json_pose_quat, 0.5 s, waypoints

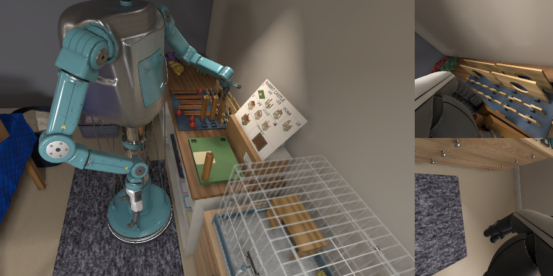R 156 -360 882, -53 -18 -83, 74 -57 -35, 96, tips 15 -12 123, 21 106 124, 4 106 125. L 380 441 1082, 1 1 -100, 10 -100 0, 24, tips 15 -28 124, 20 -68 125, 4 -67 125. Base. Camera 493 -785 1774, -10 75 -65, 95 26 15
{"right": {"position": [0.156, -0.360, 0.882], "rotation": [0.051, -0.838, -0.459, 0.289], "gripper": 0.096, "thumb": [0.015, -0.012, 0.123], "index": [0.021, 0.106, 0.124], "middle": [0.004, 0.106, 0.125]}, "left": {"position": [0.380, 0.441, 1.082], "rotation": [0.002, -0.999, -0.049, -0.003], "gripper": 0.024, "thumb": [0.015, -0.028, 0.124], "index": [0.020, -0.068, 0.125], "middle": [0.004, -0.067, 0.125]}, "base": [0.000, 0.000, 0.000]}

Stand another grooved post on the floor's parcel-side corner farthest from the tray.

{"right": {"rotation": [0.051, -0.840, -0.460, 0.283]}, "left": {"position": [0.423, 0.369, 1.104], "rotation": [0.000, -0.976, 0.219, -0.001], "gripper": 0.010, "thumb": [0.017, -0.061, 0.110], "index": [0.020, -0.045, 0.117], "middle": [0.004, -0.055, 0.121]}}
